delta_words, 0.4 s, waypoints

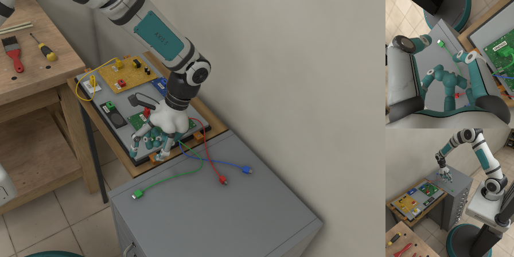R -50 728 574, -31 92 -24, 81 38 45, 55, tips 0 -66 147, 22 -6 147, -9 -15 110, 14 -18 86, -22 -6 146. Base. Camera 853, 5 74 67, 100 -6 0

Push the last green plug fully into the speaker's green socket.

R left 10 down 75 near 39 tipnear 6 ccw 1 tipleft 15 open 2i500501500m496497489r499501507l499501499 B500500500
